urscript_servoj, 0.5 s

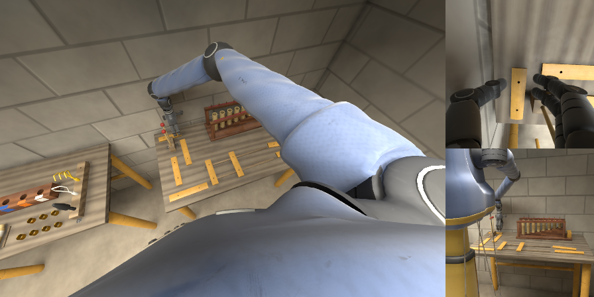R joints 83 -5 -126 54 -56 14 -28, 880 118 69, 0 0 -100, -100 -6 0, 49, tips 0 -37 177, 15 35 178, -15 35 178. Torso joints 907. Base. Head -16 58. Camera 126 -19 928, 50 -14 -85, -28 -96 0
servoj([1.4561, -0.0843, -2.1997, 0.9479, -0.9851, 0.2423, -0.4905])
rq_move(172)
set_thumb([0.000, -0.037, 0.177])
set_index([0.015, 0.035, 0.178])
set_middle([-0.015, 0.035, 0.178])
set_torso([0.907])
set_base([0.000, 0.000, 0.0000])
set_head([-0.2793, 1.0176])

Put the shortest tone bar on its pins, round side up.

servoj([1.4454, -0.0888, -2.2049, 0.9393, -0.9765, 0.2318, -0.4904])
set_thumb([0.000, -0.036, 0.177])
set_base([0.000, 0.000, 0.0003])
